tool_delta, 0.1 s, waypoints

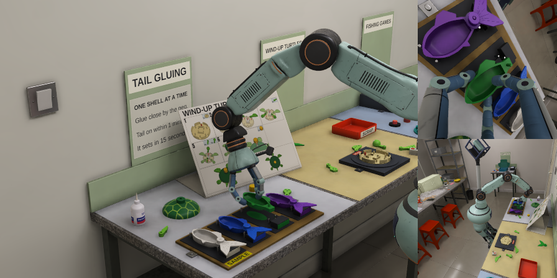R 116 754 1554, 30 89 -35, -41 -21 -89, 41, tips 0 -33 147, 14 9 142, -30 18 146. Base. Camera 823, -1 34 94, 100 3 0

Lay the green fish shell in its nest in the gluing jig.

R499501502499502499485t500512497i500499500m510485495 B500500500
